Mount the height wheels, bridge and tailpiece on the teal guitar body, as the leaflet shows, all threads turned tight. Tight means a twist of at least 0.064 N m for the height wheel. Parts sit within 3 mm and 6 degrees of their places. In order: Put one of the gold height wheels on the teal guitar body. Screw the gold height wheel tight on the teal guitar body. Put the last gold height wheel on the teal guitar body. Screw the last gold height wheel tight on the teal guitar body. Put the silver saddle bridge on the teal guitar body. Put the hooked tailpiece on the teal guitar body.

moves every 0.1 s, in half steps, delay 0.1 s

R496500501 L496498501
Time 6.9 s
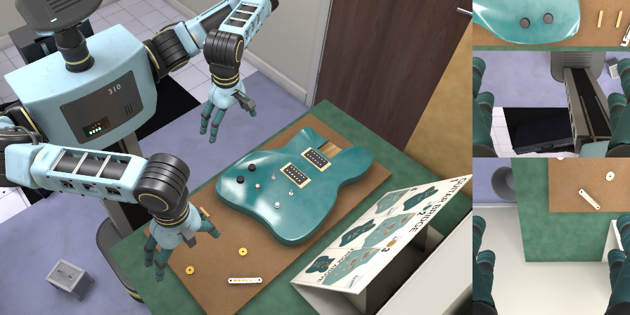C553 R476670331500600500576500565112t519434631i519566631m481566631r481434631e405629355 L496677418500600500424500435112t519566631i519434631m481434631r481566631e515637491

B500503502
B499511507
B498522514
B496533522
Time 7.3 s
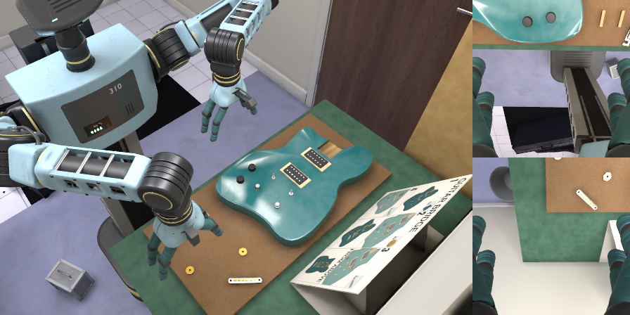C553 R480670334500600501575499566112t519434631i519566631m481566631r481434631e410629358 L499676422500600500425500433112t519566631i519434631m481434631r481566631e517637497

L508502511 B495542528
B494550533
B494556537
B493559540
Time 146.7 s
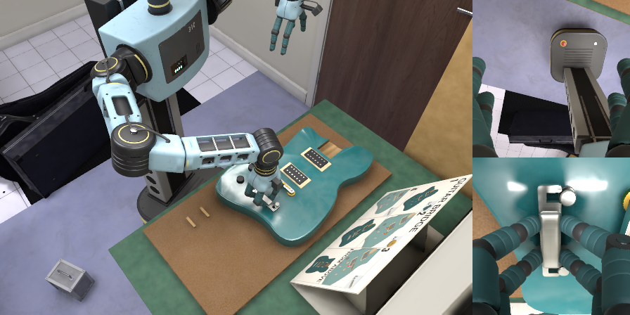C553 R519732397500600499576500565013t519485630i519514631m481514631r481485631e446658381 L540677504500600500448500415112t519566631i519434631m481434631r481566631e536637579

R501502504
R500504502
hold
R500502502
R503502504
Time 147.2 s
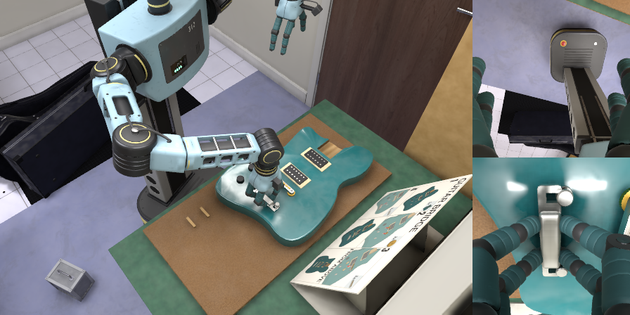C553 R520732397500600499576500565013t519485630i519514631m481514631r481485631e447658381 L540677504500600500448500415112t519566631i519434631m481434631r481566631e536637579

R505500505
hold
hold
hold
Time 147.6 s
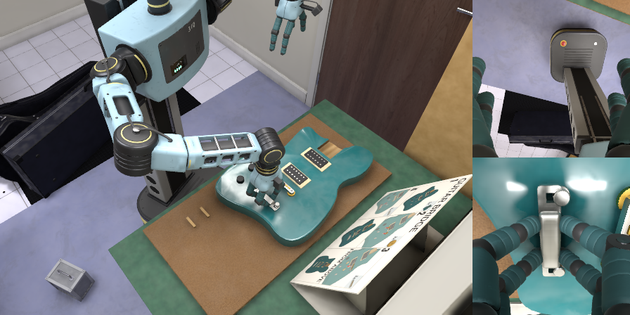C553 R520732398500600499576500565013t519485630i519514631m481514631r481485631e448658382 L540677504500600500448500415112t519566631i519434631m481434631r481566631e536637579

R498500502
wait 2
R503500504
R505500507
R507500509
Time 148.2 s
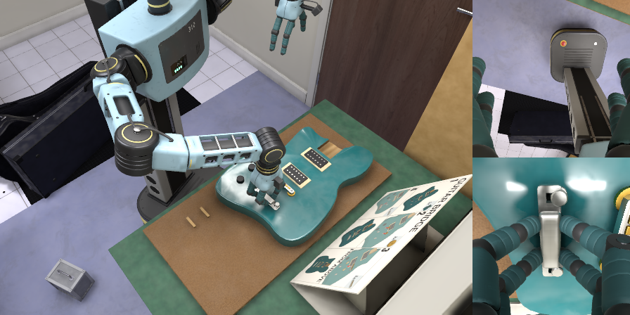C553 R521732398500600499576500565013t519485630i519514631m481514631r481485631e448658382 L540677504500600500448500415112t519566631i519434631m481434631r481566631e536637579

R507500509
R505500507
R503500506
R503500506
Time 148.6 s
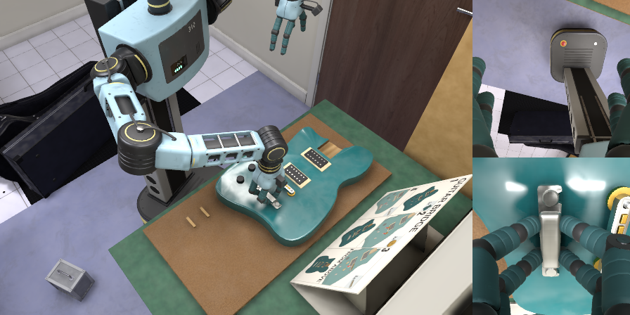C553 R522732399500600499576500565013t519485630i519514631m481514631r481485631e449658383 L540677504500600500448500415112t519566631i519434631m481434631r481566631e536637579

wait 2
Ri500477488m500477488
hold
R501500504
Rt500508497i500488495m500488495r500513495
R498500502t500501500i500500501m500500501r500501500
Rt500498500i500502500m500502500r500498500
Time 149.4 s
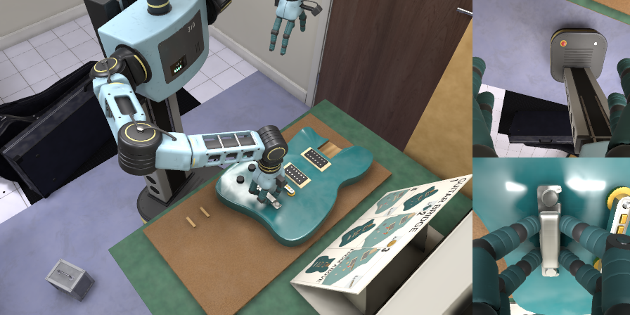C553 R522732399500600499576500565014t519484631i519514631m481514631r481484631e450658383 L540677504500600500448500415112t519566631i519434631m481434631r481566631e536637579

R498498500t500496500i500504500m500504500r500496500
R498490500t500490500i500512500m500512500r500490500
R496478501t500476500i500524500m500524500r500476499
R496468501t500477500i500525500m500525500r500476500
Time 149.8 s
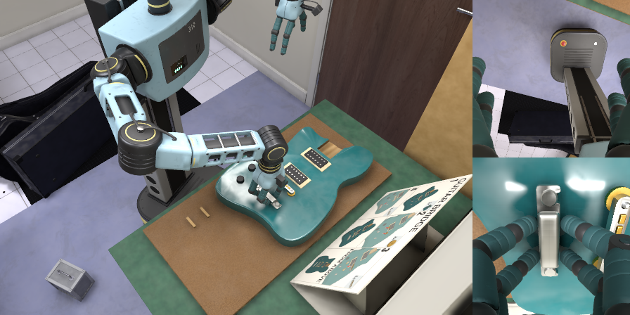C553 R522731399500600499576500565028t519477631i519521631m481521631r481477631e449657382 L540677504500600500448500415112t519566631i519434631m481434631r481566631e536637579

R496466501t500484500r500483500e498480502
R496456501
R496440503t500499500
R491420507
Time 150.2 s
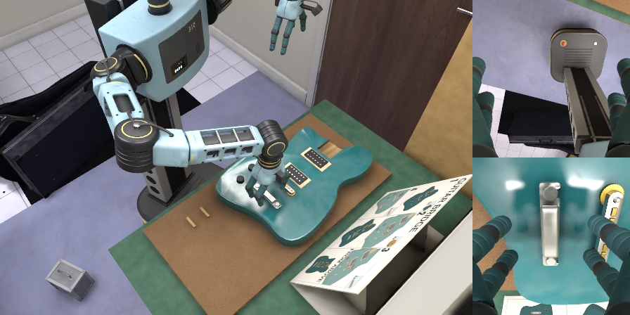C553 R522725399501600499576500565069t519457631i519542631m481542631r481457631e448654382 L540677504500600500448500415112t519566631i519434631m481434631r481566631e536637579

R482408519
R474408528
R467412535
R468428535500500502500
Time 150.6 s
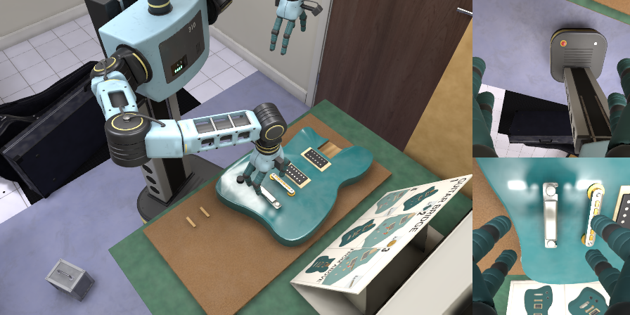C553 R519711402501600499576500565069t519457631i519542631m481543631r481457631e444648382 L540677504500600500448500415112t519566631i519434631m481434631r481566631e536637579

R474446528
R482468519
R489484510
hold
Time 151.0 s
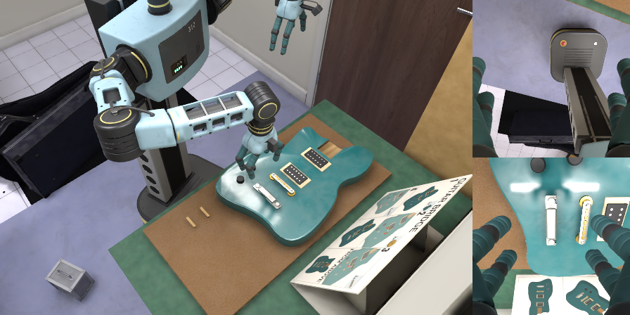C553 R515703406500600499576500565069t519457631i519543631m481543631r481457631e442646382 L540677504500600500448500415112t519566631i519434631m481434631r481566631e536637579

hold
hold
hold
hold
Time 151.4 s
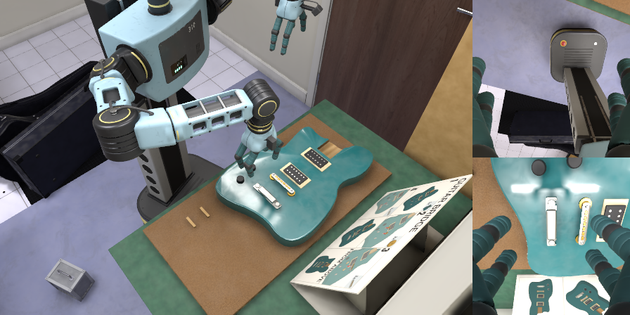C553 R515702407500600499576500565069t519457631i519543631m481543631r481457631e442646382 L540677504500600500448500415112t519566631i519434631m481434631r481566631e536637579

hold
hold
hold
hold
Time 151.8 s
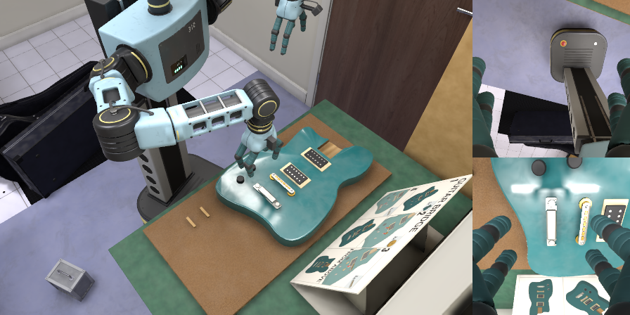C553 R515702407500600499576500565069t519457631i519543631m481543631r481457631e442646382 L540677504500600500448500415112t519566631i519434631m481434631r481566631e536637579

hold
hold
hold
hold
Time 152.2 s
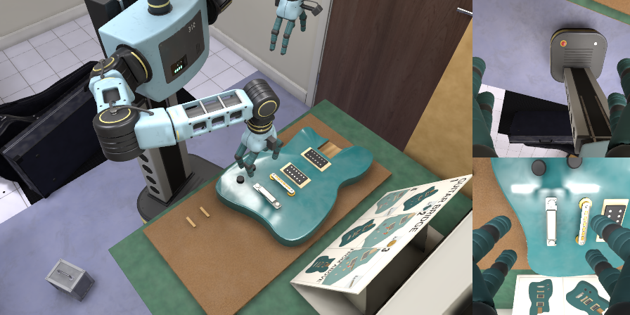C553 R515702407500600499576500565069t519457631i519543631m481543631r481457631e442646382 L540677504500600500448500415112t519566631i519434631m481434631r481566631e536637579

done
